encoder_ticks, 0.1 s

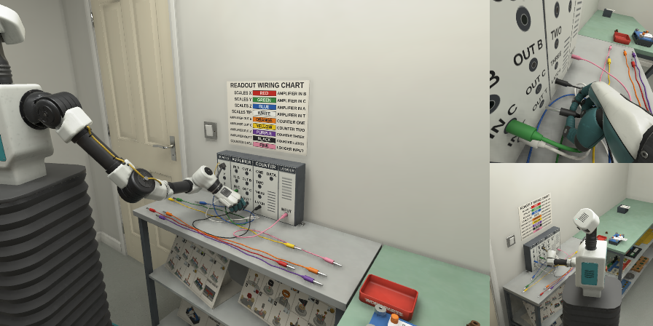R joints 9 35 64 -10 -65 125, 408 -650 36, 43 -19 -88, -41 -91 0, 2, tips 18 35 106, 19 58 108, 7 45 63, -10 43 56, -22 42 51. Torso joints 421. Base. Camera -756 -966 595, 93 23 -28, 23 -97 -2
2148,2449,2778,1929,1309,3465,2,18,35,106,19,58,108,7,45,63,-10,43,56,-22,42,51,421,0,0,2048

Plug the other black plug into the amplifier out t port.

2148,2449,2778,1928,1310,3465,1,19,39,104,19,54,106,7,44,63,-10,43,55,-21,41,52,421,0,0,2048
